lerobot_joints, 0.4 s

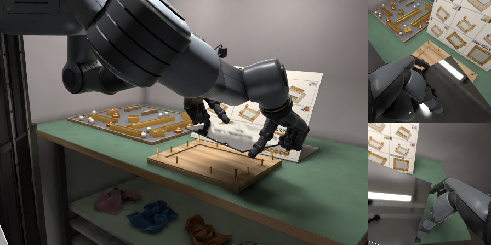R joints 36 45 -69 103 32 -38 58, 528 -16 125, -14 28 -95, 91 40 -1, 72, tips 17 -19 118, 28 97 126, 6 43 75, -13 40 67. L joints -12 8 -40 119 -25 -106 155, 404 150 147, 51 -20 -84, 35 -84 41, 71, tips 17 13 122, 29 -106 123, 6 -43 75, -13 -40 67. Torso joints 809. Base. Camera 283 -803 393, 4 97 -25, 100 -4 1
{"right_j1.pos": 36.2, "right_j2.pos": 45.5, "right_j3.pos": -68.9, "right_j4.pos": 103.4, "right_j5.pos": 32.3, "right_j6.pos": -38.5, "right_j7.pos": 57.7, "right_grip.pos": 75, "right_thumb_x.pos": 16.8, "right_thumb_y.pos": -18.7, "right_thumb_z.pos": 118.2, "right_index_x.pos": 28.1, "right_index_y.pos": 97.0, "right_index_z.pos": 126.2, "right_middle_x.pos": 5.6, "right_middle_y.pos": 43.4, "right_middle_z.pos": 75.1, "right_ring_x.pos": -13.1, "right_ring_y.pos": 39.9, "right_ring_z.pos": 66.7, "left_j1.pos": -11.9, "left_j2.pos": 8.0, "left_j3.pos": -39.6, "left_j4.pos": 118.8, "left_j5.pos": -25.4, "left_j6.pos": -106.4, "left_j7.pos": 154.9, "left_grip.pos": 74, "left_thumb_x.pos": 16.9, "left_thumb_y.pos": 12.9, "left_thumb_z.pos": 121.9, "left_index_x.pos": 29.1, "left_index_y.pos": -106.0, "left_index_z.pos": 123.0, "left_middle_x.pos": 5.6, "left_middle_y.pos": -43.4, "left_middle_z.pos": 75.2, "left_ring_x.pos": -13.1, "left_ring_y.pos": -39.9, "left_ring_z.pos": 67.1, "t1.pos": 808.6, "forward.pos": 0.0, "left.pos": 0.0, "turn_left.pos": 0.0}

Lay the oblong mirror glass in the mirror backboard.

{"right_j1.pos": 36.1, "right_j2.pos": 45.1, "right_j3.pos": -69.0, "right_j4.pos": 103.8, "right_j5.pos": 31.9, "right_j6.pos": -38.6, "right_j7.pos": 58.0, "right_grip.pos": 77, "right_thumb_x.pos": 21.2, "right_thumb_y.pos": -17.1, "right_thumb_z.pos": 118.9, "right_index_x.pos": 29.4, "right_index_y.pos": 106.8, "right_index_z.pos": 122.6, "right_middle_x.pos": 5.6, "right_middle_y.pos": 43.4, "right_middle_z.pos": 75.0, "right_ring_x.pos": -13.1, "right_ring_y.pos": 39.9, "right_ring_z.pos": 66.6, "left_j1.pos": -11.7, "left_j2.pos": 7.9, "left_j3.pos": -39.9, "left_j4.pos": 118.8, "left_j5.pos": -25.2, "left_j6.pos": -105.9, "left_j7.pos": 154.7, "left_grip.pos": 58, "left_thumb_x.pos": 16.8, "left_thumb_y.pos": 12.6, "left_thumb_z.pos": 122.0, "left_index_x.pos": 27.2, "left_index_y.pos": -89.7, "left_index_z.pos": 127.3, "left_middle_x.pos": 5.6, "left_middle_y.pos": -43.3, "left_middle_z.pos": 75.1, "left_ring_x.pos": -13.0, "left_ring_y.pos": -39.7, "left_ring_z.pos": 67.6, "t1.pos": 808.7, "forward.pos": 0.0, "left.pos": 0.0, "turn_left.pos": 1.7}
